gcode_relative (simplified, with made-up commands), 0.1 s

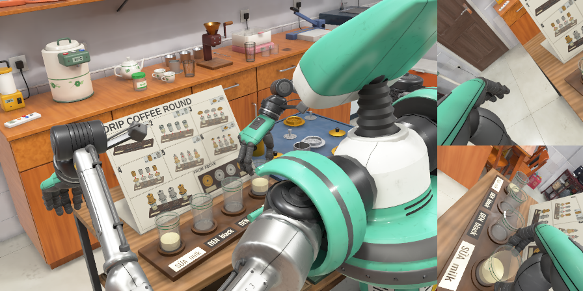R 456 -74 102, -3 1 -100, 8 100 0, 48, tips 15 14 124, 24 78 126, 6 76 125, -10 43 56, -22 41 51. L 350 447 243, 0 0 -100, -100 1 0, 96, tips 15 12 123, 21 -106 124, 4 -106 125, -13 -107 122, -28 -104 102. Base. Camera -327 652 685, 72 -55 -43, -63 -77 -7

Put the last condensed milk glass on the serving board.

T1 G91 G1 X0.0 Y-0.1 Z-2.6 A0.0 B0.0 C0.0 S33.4
